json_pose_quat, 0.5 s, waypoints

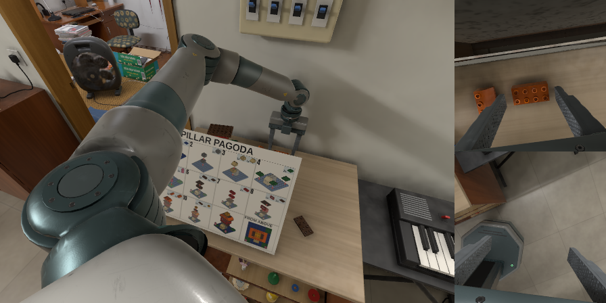R 432 -294 1104, 0 0 -100, 0 -100 0, 128. L 661 431 840, 0 0 -100, 53 -85 0, 81. Base. Head 52 45. Camera 105 65 1465, 43 56 -71, 79 -61 0
{"right": {"position": [0.432, -0.294, 1.104], "rotation": [0.000, -1.000, 0.000, 0.001], "gripper": 0.128}, "left": {"position": [0.661, 0.431, 0.840], "rotation": [0.001, -0.961, -0.278, -0.001], "gripper": 0.081}, "base": [0.000, 0.000, 0.000], "head": [0.916, 0.784]}

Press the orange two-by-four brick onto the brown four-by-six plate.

{"right": {"position": [0.432, -0.293, 1.104]}, "left": {"position": [0.660, 0.431, 0.820]}, "head": [0.915, 0.783]}
